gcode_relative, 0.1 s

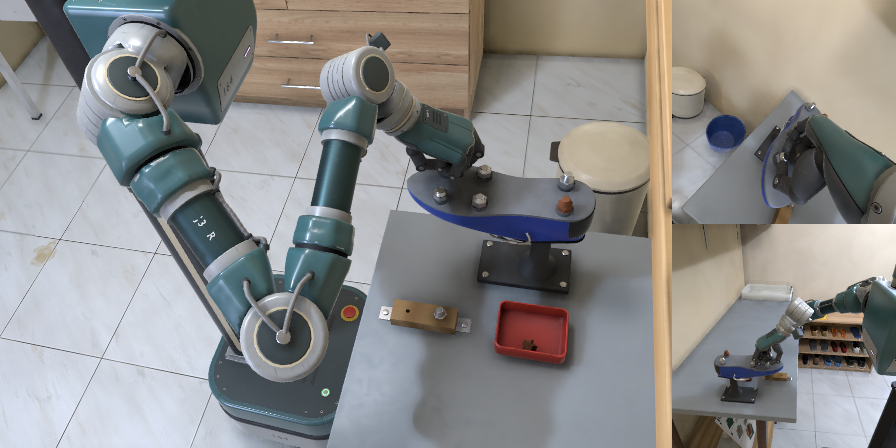R 419 -19 192, 0 3 -100, 98 19 1, 6, tips 17 32 107, 19 60 108, 6 45 62, -10 43 56, -22 41 51. Base. Camera 545 -635 896, -29 55 -78, 95 28 -16

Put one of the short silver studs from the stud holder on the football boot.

G91 G1 X-0.1 Y0.8 Z-0.2 A-0.4 B0.4 C-6.9 S0.0
